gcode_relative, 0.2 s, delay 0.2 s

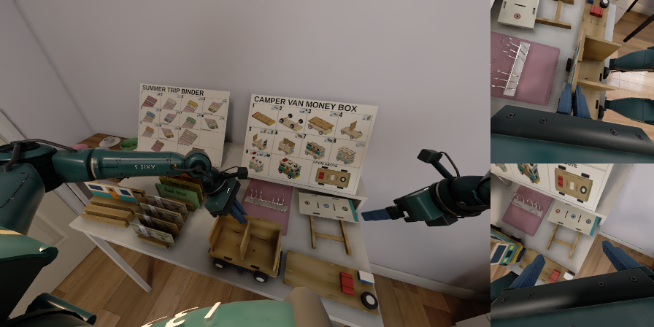R 474 -236 201, 40 31 -86, 61 -79 -1, 110. L 402 117 121, -1 -55 -84, -100 1 1, 5. Base. Head 16 39. Camera 112 24 565, 75 22 -62, 28 -96 0

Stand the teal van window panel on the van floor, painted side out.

T2 G91 G1 X-0.3 Y0.0 Z-2.4 A0.1 B-0.2 C0.0 S0.0
